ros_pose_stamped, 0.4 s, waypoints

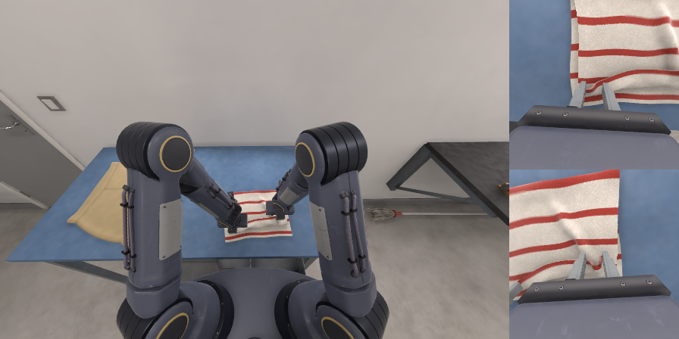R 414 -105 247, 25 0 -97, 0 -100 0, 30. L 361 80 247, 25 0 -97, 0 -100 0, 30. Base. Camera 51 -1 960, 66 -1 -75, -1 -100 0
right_pose: {position: {x: 0.4140, y: -0.1054, z: 0.2469}, orientation: {x: -0.992, y: -0.002, z: -0.125, w: 0.001}}
right_gripper: {position: 0.0304}
left_pose: {position: {x: 0.3615, y: 0.0802, z: 0.2469}, orientation: {x: -0.992, y: 0.000, z: -0.124, w: 0.000}}
left_gripper: {position: 0.0301}
base: {forward: 0.0000, left: 0.0000, turn_left: 0.000}

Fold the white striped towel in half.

right_pose: {position: {x: 0.3663, y: -0.1109, z: 0.2511}, orientation: {x: -0.999, y: -0.002, z: -0.047, w: 0.000}}
left_pose: {position: {x: 0.3376, y: 0.0824, z: 0.2509}, orientation: {x: -0.999, y: 0.001, z: -0.048, w: 0.001}}
base: {forward: 0.0001, left: 0.0000, turn_left: 0.000}
